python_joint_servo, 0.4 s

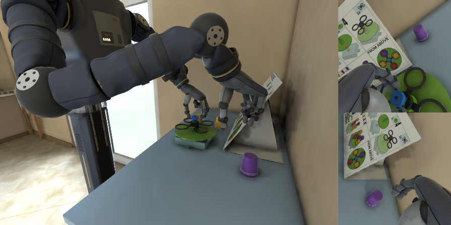R joints 44 22 -38 87 52 -73 -14, 601 -86 183, 0 1 -100, 64 77 1, 60, tips 15 10 124, 24 84 125, 6 84 125, -10 40 66, -21 39 59. L joints 32 39 -68 125 8 -89 76, 421 114 112, 0 -1 -100, -100 -7 0, 36, tips 15 -21 124, 24 -72 125, 7 -73 125, -9 -40 66, -22 -39 60. Torso joints 802. Base. Camera 634 -495 336, -46 83 -30, 88 47 -4
right.servo_j([0.761, 0.390, -0.670, 1.512, 0.911, -1.275, -0.246])
right.gripper.move(0.060)
right.move_thumb(0.015, 0.010, 0.124)
right.move_index(0.024, 0.084, 0.125)
right.move_middle(0.006, 0.084, 0.125)
right.move_ring(-0.010, 0.040, 0.066)
right.move_little(-0.021, 0.039, 0.059)
left.servo_j([0.557, 0.677, -1.194, 2.188, 0.138, -1.554, 1.334])
left.gripper.move(0.036)
left.move_thumb(0.015, -0.021, 0.124)
left.move_index(0.024, -0.072, 0.125)
left.move_middle(0.007, -0.073, 0.125)
left.move_ring(-0.009, -0.040, 0.066)
left.move_little(-0.022, -0.039, 0.060)
torso.move(0.802)
base.move(0.000, 0.000, 0.000)

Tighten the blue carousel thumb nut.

right.move_index(0.024, 0.085, 0.125)
left.servo_j([0.557, 0.677, -1.197, 2.187, 0.138, -1.556, 1.330])
left.gripper.move(0.028)
left.move_thumb(0.015, -0.025, 0.124)
left.move_index(0.024, -0.068, 0.125)
left.move_middle(0.007, -0.069, 0.125)
left.move_little(-0.021, -0.039, 0.060)
